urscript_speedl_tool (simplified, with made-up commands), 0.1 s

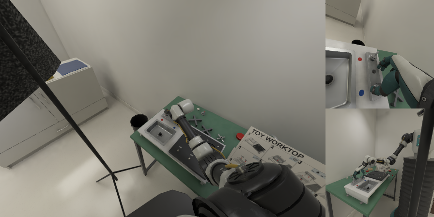R 81 660 590, 0 100 0, -25 0 97, 58, tips 17 6 124, 24 79 125, 7 79 125, -10 41 66, -22 39 60. Base. Head -30 44. Camera 1568, 0 70 72, 100 0 0

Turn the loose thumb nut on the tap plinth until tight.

speedl(in_tool([-0.024, 0.045, 0.001, 0.02, -0.01, -0.62]), a=5)
rq_move(119)
set_thumb([0.003, 0.013, -0.001])
set_index([0.000, 0.000, 0.000])
set_middle([0.000, 0.000, 0.000])
set_ring([0.000, 0.000, 0.000])
set_little([0.000, 0.000, 0.000])
set_base([0.000, 0.000, 0.00])
set_head([0.00, 0.00])
